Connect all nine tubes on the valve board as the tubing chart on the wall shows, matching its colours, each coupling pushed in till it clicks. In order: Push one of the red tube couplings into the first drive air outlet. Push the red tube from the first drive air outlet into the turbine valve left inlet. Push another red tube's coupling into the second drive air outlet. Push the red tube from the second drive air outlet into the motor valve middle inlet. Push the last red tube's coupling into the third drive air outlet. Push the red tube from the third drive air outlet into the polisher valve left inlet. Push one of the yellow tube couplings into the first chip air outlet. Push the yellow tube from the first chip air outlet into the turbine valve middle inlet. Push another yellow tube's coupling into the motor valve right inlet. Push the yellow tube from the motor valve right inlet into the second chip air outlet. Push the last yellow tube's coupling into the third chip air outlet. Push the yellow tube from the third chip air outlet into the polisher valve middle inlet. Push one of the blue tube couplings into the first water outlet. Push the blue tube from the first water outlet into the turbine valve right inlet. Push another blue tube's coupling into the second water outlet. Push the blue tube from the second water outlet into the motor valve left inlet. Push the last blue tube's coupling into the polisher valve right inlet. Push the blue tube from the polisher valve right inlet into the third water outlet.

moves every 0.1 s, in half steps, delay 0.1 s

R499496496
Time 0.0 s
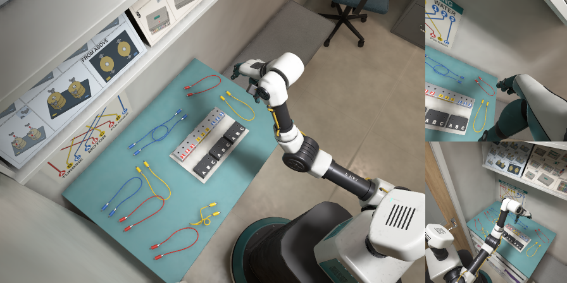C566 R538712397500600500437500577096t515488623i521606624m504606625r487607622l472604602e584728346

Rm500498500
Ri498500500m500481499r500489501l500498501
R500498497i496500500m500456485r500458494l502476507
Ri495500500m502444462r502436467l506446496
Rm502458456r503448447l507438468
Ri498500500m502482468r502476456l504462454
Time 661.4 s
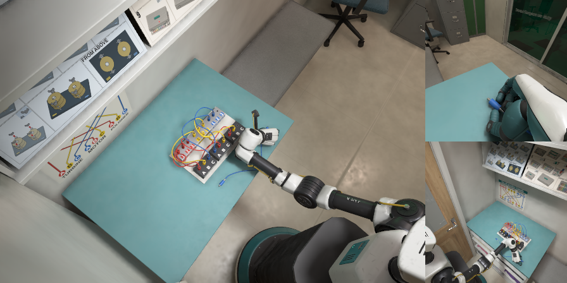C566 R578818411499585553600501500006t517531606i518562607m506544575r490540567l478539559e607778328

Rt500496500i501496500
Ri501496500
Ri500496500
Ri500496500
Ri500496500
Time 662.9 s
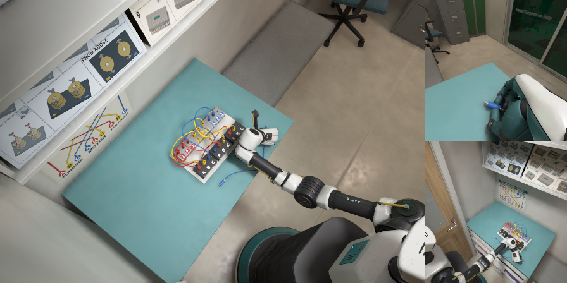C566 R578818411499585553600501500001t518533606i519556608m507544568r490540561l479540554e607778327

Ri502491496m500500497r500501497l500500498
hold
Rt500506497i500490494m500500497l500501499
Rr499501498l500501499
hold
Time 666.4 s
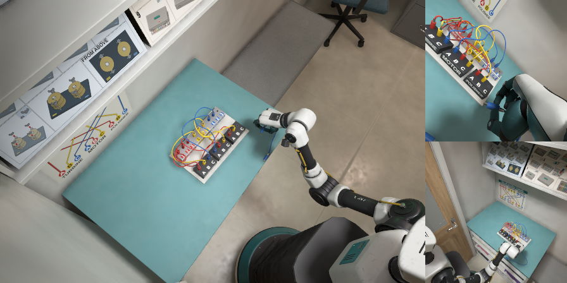C566 R566786398494599513409490539001t518533607i518555610m507544567r490542559l479541553e626790333

R476494499527436504500t500505497i502491494r500501498l500501498
R476498502527436504500t500506497i502490494m500501498r500501498
R477500507528436505500
R477500507526436506500t501506497
R479500510526438509500
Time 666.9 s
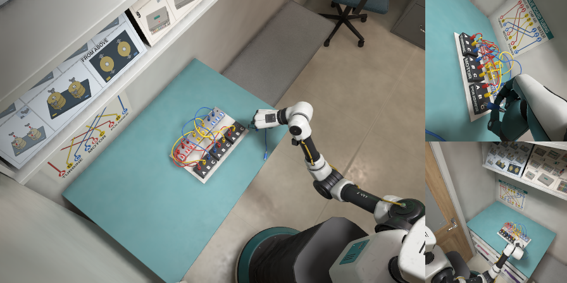C566 R560786399480594528403484482002t517533607i518555609m507545563r490543557l478542551e631788339

R478502511529438512500
R479504513529438515500
R480506514528440518500
R482508516528440521500
R482510516531442527500
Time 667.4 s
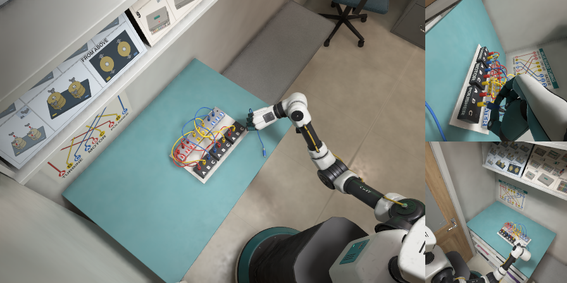C566 R553788403453582532428485433002t518533607i518555609m507545563r490543556l478542551e634782347

R485510516530446529500
R485510513527454532500
R488508510526460533500
R490506506522468529500t500504498i502492495
R494502505517478523500t500502498i501493496m500499501
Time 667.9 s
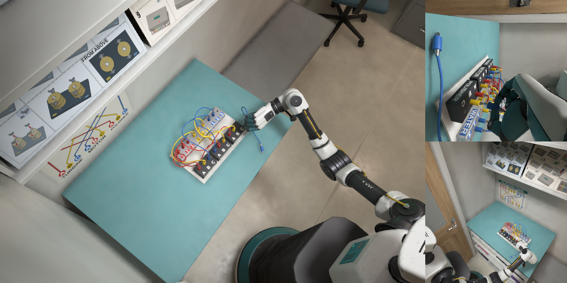C566 R548790407423559523465490407002t518533607i518555609m507545563r490543556l478542551e635776354

R496498501509488513500m500499502r500499501l500499501
Rr500499502l501499502
Rt500502499m500500502
hold
hold
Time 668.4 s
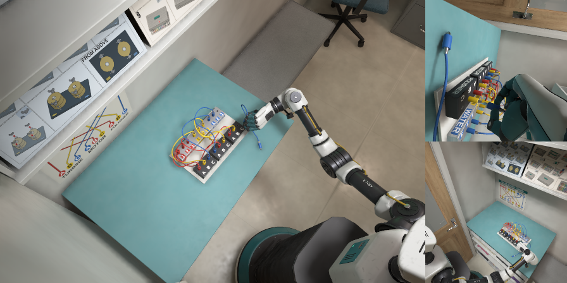C566 R547790407417551520473493404001t518533607i518555610m507544565r490542558l479541553e635773356

hold
hold
R502498496
hold
R502498496
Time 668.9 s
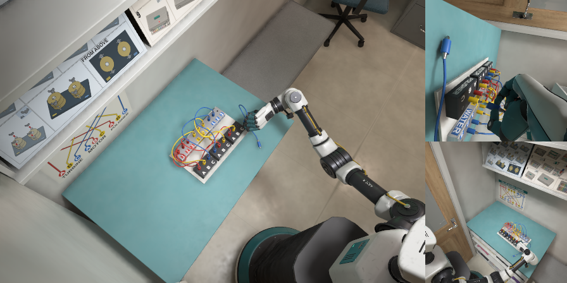C566 R547790407417552520472493404002t518533607i518555610m507544566r490542559l479541553e635774356

hold
hold
hold
R497496497501500502500
R488502502508500506500
R478508508513500510500
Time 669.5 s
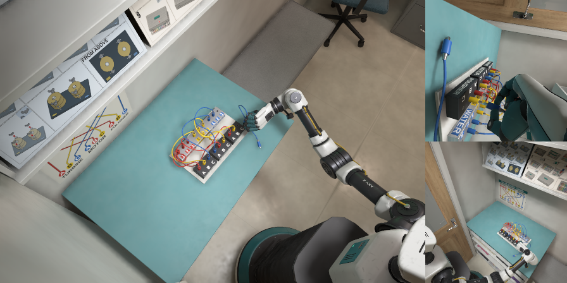C566 R547790407416551520472493404002t518533607i518555610m507544566r490542559l479541553e635774356

R473516512512500508500
R473520512
R480524507
R487526503
R496522501
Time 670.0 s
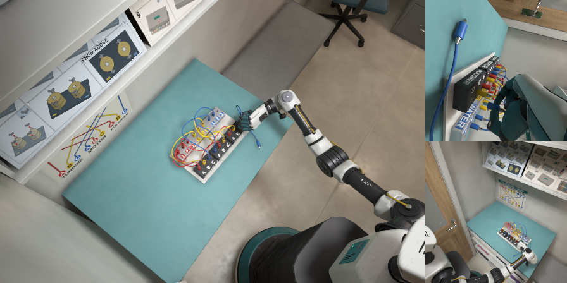C566 R541796410414545523473498404002t518533607i518555610m507544566r490542559l479541553e630770356

R499516498
R500508497
R499504496
hold
hold
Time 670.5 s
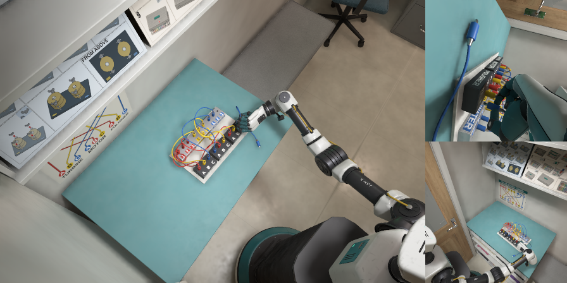C566 R541800411414545524473498404002t518533607i518555610m507544566r490542559l479541553e628769356

R502496496
hold
hold
hold
hold
hold
